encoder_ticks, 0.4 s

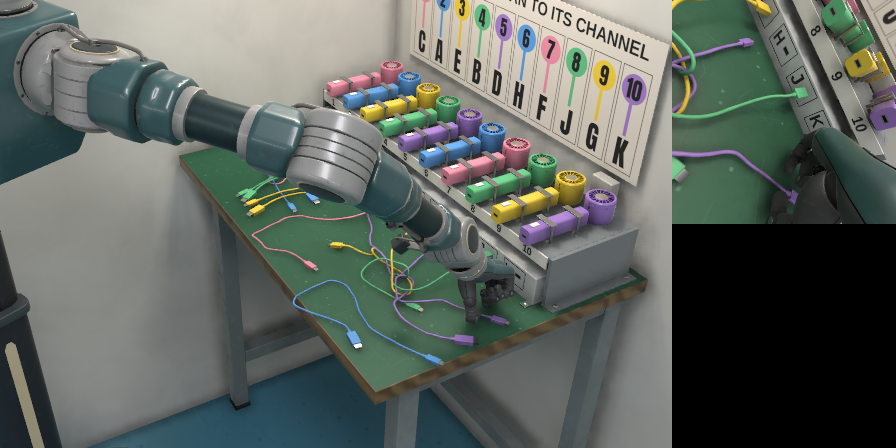R joints 79 74 -125 74 -105 9 -171, 495 -547 4, -1 -24 -97, 99 13 -4, 11, tips 18 28 106, 18 66 108, 6 43 73, -10 40 64, -22 39 57. Torso joints 759. Base. Camera -485 -1045 892, 64 54 -55, 65 -76 0
2944,2889,622,2887,853,2153,99,11,18,28,106,18,66,108,6,43,73,-10,40,64,-22,39,57,759,0,0,2048

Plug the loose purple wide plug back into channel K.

2969,2990,721,3033,587,2358,471,11,18,27,107,18,65,107,6,43,74,-10,40,66,-22,39,59,759,0,0,2048
